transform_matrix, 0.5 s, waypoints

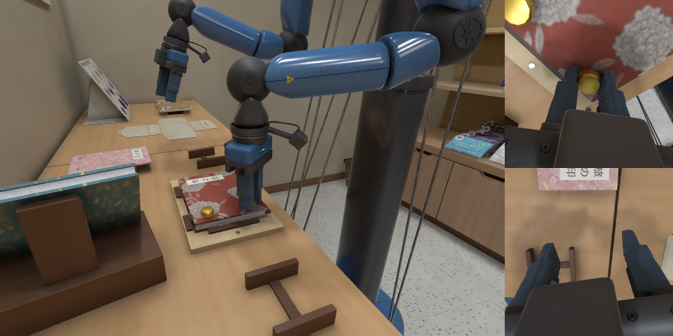R 468 -184 196, 30 6 -95, 45 -89 8, 66. L 279 193 48, 0 0 -100, -60 -80 0, 24. Base. Camera 349 662 323, -14 -90 -40, -99 16 0
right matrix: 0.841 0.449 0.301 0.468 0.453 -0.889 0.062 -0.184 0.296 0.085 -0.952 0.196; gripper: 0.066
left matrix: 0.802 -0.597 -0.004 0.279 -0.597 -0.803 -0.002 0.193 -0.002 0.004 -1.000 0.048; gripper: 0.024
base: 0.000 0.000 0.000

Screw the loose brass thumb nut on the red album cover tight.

right matrix: 0.841 0.449 0.301 0.468 0.453 -0.889 0.062 -0.184 0.295 0.084 -0.952 0.196
left matrix: -0.223 -0.975 -0.005 0.279 -0.975 0.223 -0.005 0.192 0.006 0.004 -1.000 0.048; gripper: 0.017
